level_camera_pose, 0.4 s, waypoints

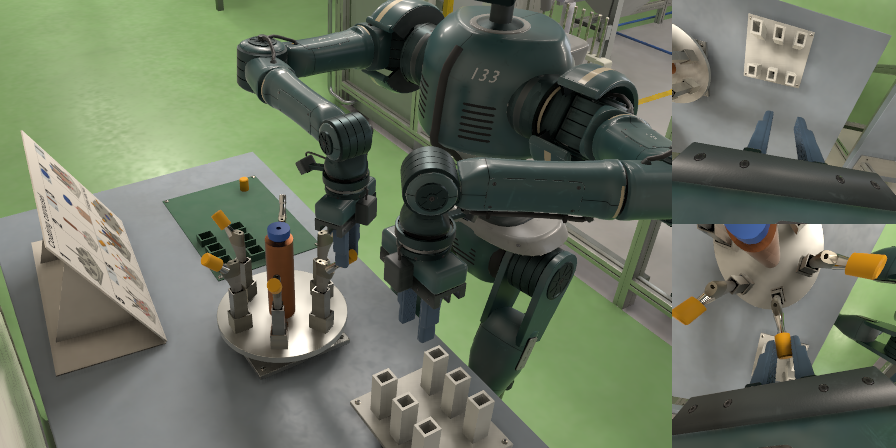R 23 668 873, 3 100 -1, 50 0 87, 21. L 108 602 647, 1 100 -1, 51 -1 -86, 31. Base. Camera 895, 1 57 82, 100 -1 0
R506667468503600499550500587021 L527651412501600499551499414031 B500500500

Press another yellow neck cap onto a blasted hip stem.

R503671470501600500551500586000
